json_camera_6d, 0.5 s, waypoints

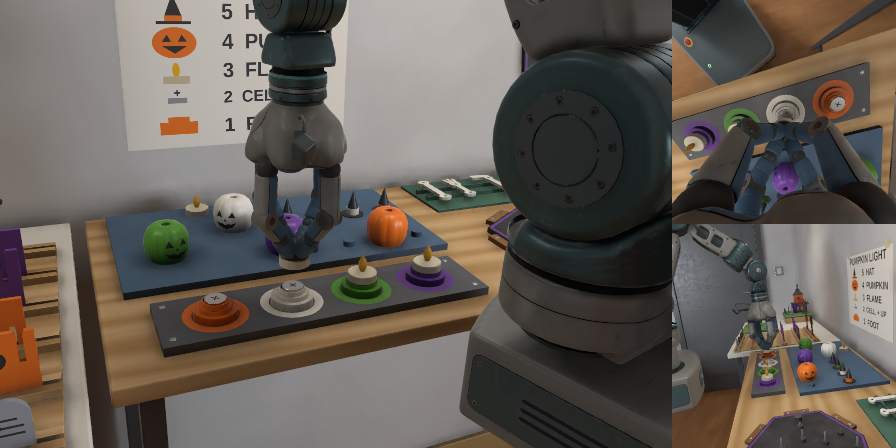R -46 18 706, -4 92 39, -78 -27 56, 3, tips 0 -11 157, 12 0 157, 0 12 158, -11 0 157. Camera 377, 4 -92 -38
{"arm": {"position": [-0.046, 0.018, 0.706], "rotation": [-0.620, 0.285, -0.731, -0.783, -0.273, 0.558], "gripper": 0.003, "thumb": [0.000, -0.011, 0.157], "index": [0.012, 0.000, 0.157], "middle": [0.000, 0.012, 0.158], "ring": [-0.011, 0.000, 0.157]}}

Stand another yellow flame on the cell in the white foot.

{"arm": {"position": [-0.046, 0.026, 0.707], "rotation": [-0.620, 0.282, -0.732, -0.783, -0.271, 0.559], "gripper": 0.000, "thumb": [0.000, 0.002, 0.151], "index": [-0.005, 0.001, 0.147], "middle": [0.002, -0.008, 0.146], "ring": [0.005, 0.001, 0.148]}}
